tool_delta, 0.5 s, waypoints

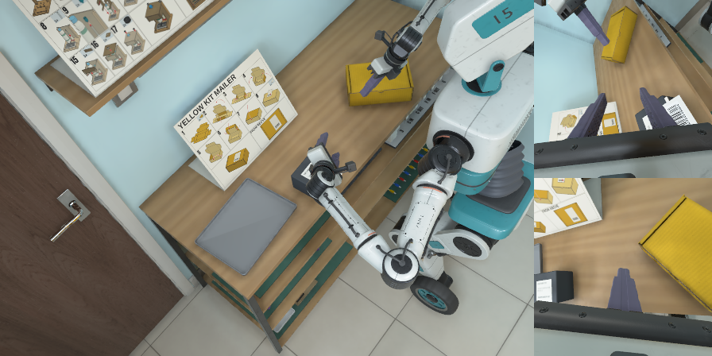R 148 1251 1140, -49 87 5, 74 38 56, 0. L 12 1227 904, 14 49 86, 40 77 -51, 66. Base. Camera 1400, -13 83 54, 99 15 0

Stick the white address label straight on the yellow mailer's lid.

R500500500500500500500 L501500501 B508501627
